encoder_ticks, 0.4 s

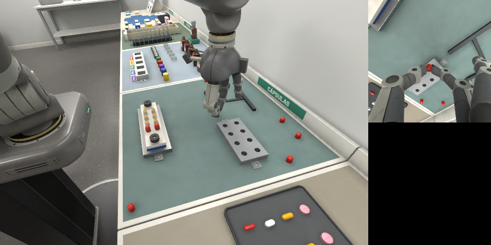R joints 66 46 79 107 -73 83 -37, 559 -81 92, 1 0 -100, 74 68 0, 8, tips 0 -18 175, 30 102 173, 0 13 177, -30 97 176. Torso joints 665. Base. Camera 361 -472 407, 18 74 -65, 96 -28 -6
2795,2572,2950,3266,1216,2997,1631,8,0,-18,175,30,102,173,0,13,177,-30,97,176,665,0,0,2048

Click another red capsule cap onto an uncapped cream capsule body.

2957,2525,3094,3459,1264,2942,1716,0,0,-10,172,30,97,176,0,1,172,-30,94,177,665,0,0,2048
